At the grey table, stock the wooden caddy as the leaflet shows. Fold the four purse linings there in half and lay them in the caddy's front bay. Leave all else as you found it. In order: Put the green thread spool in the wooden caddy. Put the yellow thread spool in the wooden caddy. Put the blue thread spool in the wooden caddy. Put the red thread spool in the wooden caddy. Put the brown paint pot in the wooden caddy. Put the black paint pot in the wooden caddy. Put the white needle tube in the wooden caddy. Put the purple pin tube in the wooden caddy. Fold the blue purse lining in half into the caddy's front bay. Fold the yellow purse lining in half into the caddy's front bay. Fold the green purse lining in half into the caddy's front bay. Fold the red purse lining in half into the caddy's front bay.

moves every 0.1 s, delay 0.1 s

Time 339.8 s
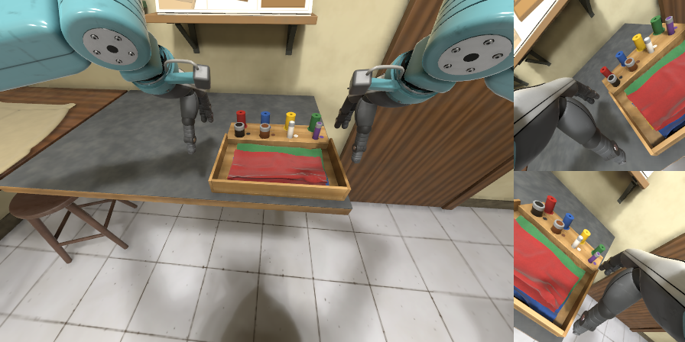C546 R549551323500600500508500600096t515489623i521605624m504606626e611524270 L470551329500600499491499400096t515512623i521394624m504394625e399514284 E504546

R500500500
hold
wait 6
B498500500
B490501500
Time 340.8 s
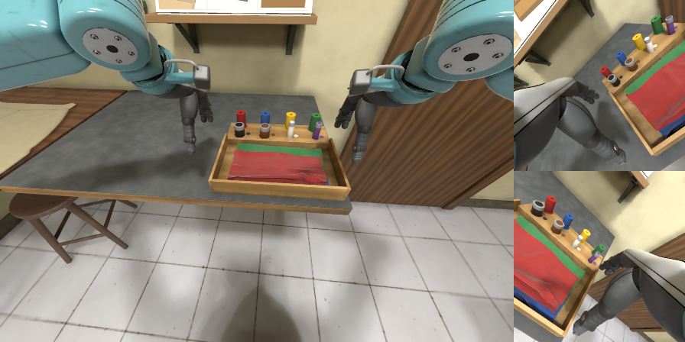C546 R549551322500600500508500600096t515488623i521606624m504606626e611524270 L470551329500600499492499400096t515512623i521394624m504394625e399514284 E504546

B476501500
B461501500
B450502500
B443502500
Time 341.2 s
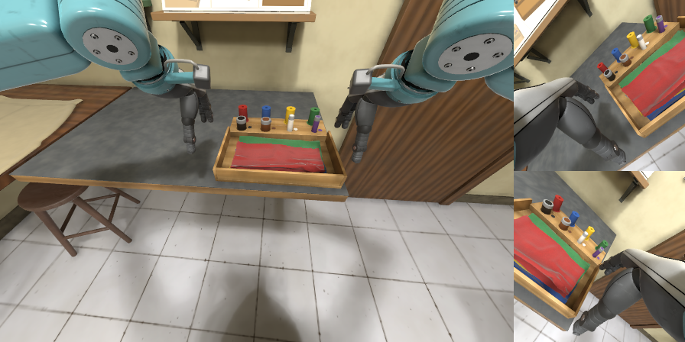C546 R548551322500600499508501600096t515488623i521606624m504606626e611524272 L470551329500600499492499400096t515512623i521394624m504394625e399514286 E504546

B442502500
B445502500
B453502500
B465501500
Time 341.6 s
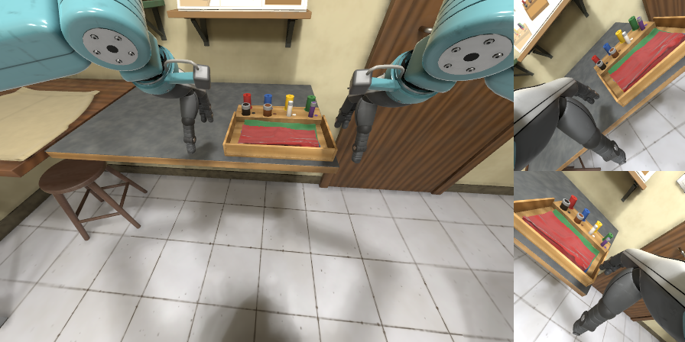C545 R549550323500600500508500600096t515488623i521606624m504606626e611524273 L470550329500600499492499400096t515512623i521394624m504394625e399514287 E504546

B479500500
L500501502500500500500
hold
hold
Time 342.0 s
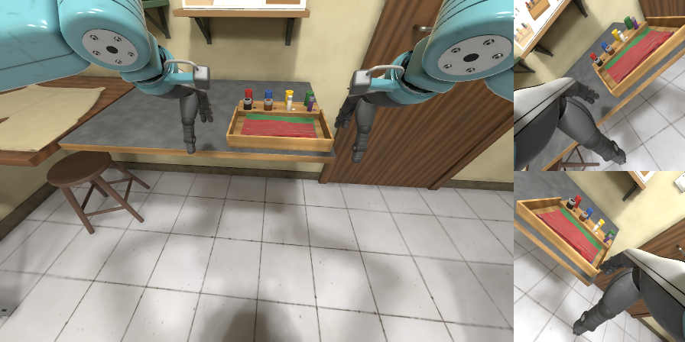C546 R549551323500600500508500600096t515488623i521606624m504606626e611524270 L470550329500600500492500400096t515512623i521394624m504394625e399515284 E504546

hold
hold
hold
hold
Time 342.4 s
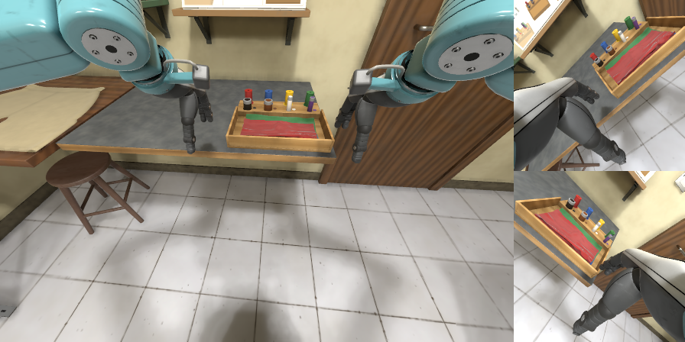C546 R549551323500600500508500600096t515488623i521606624m504606626e611524270 L470550329500600500492500400096t515512623i521394624m504394625e399514284 E504546

hold
hold
hold
hold
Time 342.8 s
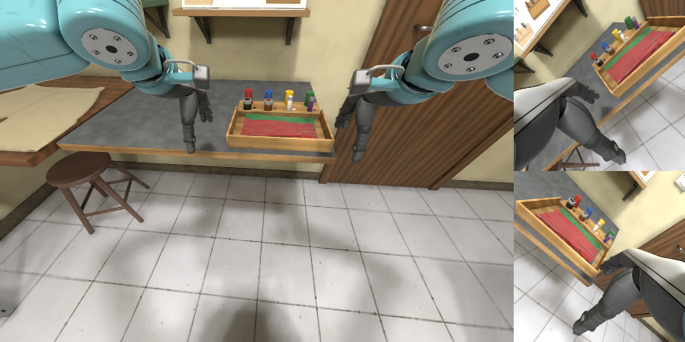C546 R549551323500600500508500600096t515488623i521606624m504606626e611524270 L470550329500600500492500400096t515512623i521394624m504394625e399514284 E504546

hold
hold
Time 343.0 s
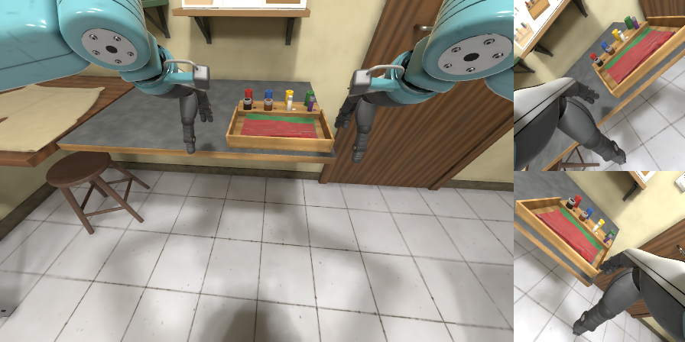C546 R549551323500600500508500600096t515488623i521606624m504606626e611524270 L470550329500600500492500400096t515512623i521394624m504394625e399514284 E504546

hold
hold
hold
hold
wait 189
done
